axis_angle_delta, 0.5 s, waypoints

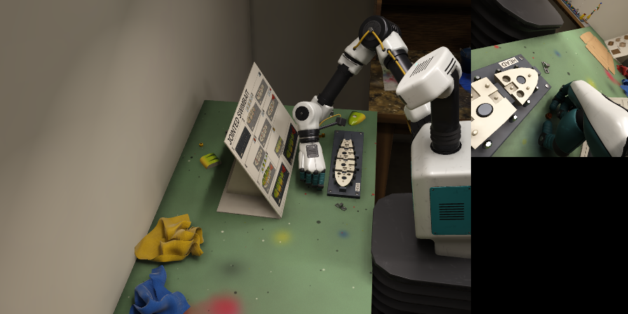R 363 -214 -4, -2 5 -100, -28 96 5, 10, tips 17 29 106, 18 65 108, 7 43 74, -10 40 66, -21 39 60. Base. Camera 254 1165 1226, 20 -75 -63, -98 -21 -5

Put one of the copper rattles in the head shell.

position: -0.1 0.0 -0.2; rotation: 0.93 0.21 0.31 0.1; gripper: 0.3; thumb: 0.0 0.5 0.0; index: 0.0 -0.7 0.0; middle: 0.0 0.0 0.0; little: -0.1 0.0 -0.1
base: 0.0 0.0 0.0
